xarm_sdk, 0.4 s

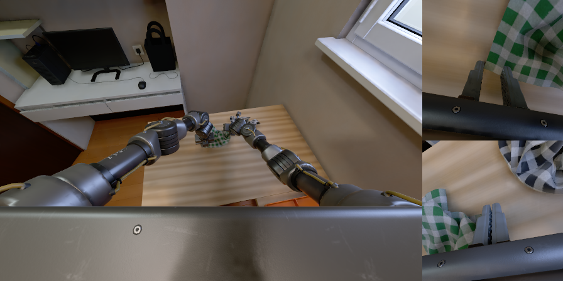R 690 -117 51, 56 13 -82, 1 -99 -15, 2. L 576 41 26, 12 2 -99, 14 -99 0, 26. Base. Head 0 58. Camera 119 1 815, 53 0 -85, 0 -100 0
right.set_servo_cartesian([689.6, -116.8, 50.7, -169.5, -33.9, -5.2])
right.set_gripper_position(15)
left.set_servo_cartesian([576.2, 40.8, 25.7, -179.8, -6.8, 8.3])
left.set_gripper_position(200)
base.move(0.0, 0.0, 0.0)
head.move(0.0, 58.1)

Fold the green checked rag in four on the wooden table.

right.set_servo_cartesian([685.7, -126.7, 51.5, -171.3, -34.0, -3.7])
right.set_gripper_position(30)
left.set_servo_cartesian([579.4, 34.7, 24.5, -179.8, -6.9, 8.2])
